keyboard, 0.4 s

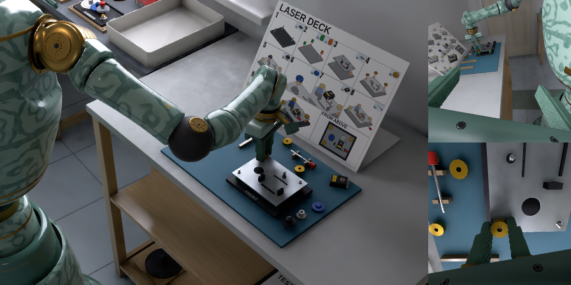R 121 1139 1279, 0 100 0, -59 0 -81, 22. L -468 939 1585, 72 22 -66, -68 39 -62, 110. Base. Camera 1195, 0 65 76, 100 0 0

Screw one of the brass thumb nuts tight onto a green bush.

R> e50 x22
